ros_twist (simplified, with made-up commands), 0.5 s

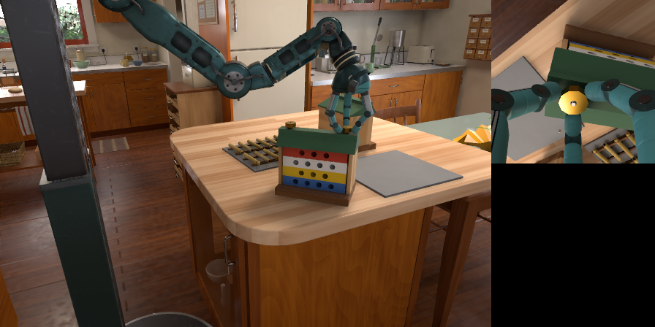R 574 -252 1119, -1 0 -100, -41 91 1, 29, tips 0 -23 151, 20 11 151, -20 11 152. Base. Camera -23 -971 1377, 36 86 -37, 92 -40 -3

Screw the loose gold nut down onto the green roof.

twist: {linear: {x: -0.001, y: -0.001, z: 0.001}, angular: {x: 0.00, y: 0.00, z: 0.78}}
gripper: {position: 0.030}
thumb: {thumb_x: 0.000, thumb_y: 0.000, thumb_z: 0.000}
index: {index_x: 0.004, index_y: 0.000, index_z: -0.001}
middle: {middle_x: -0.004, middle_y: 0.000, middle_z: 0.000}
cmd_vel: {linear: {x: 0.000, y: 0.000}, angular: {z: 0.000}}
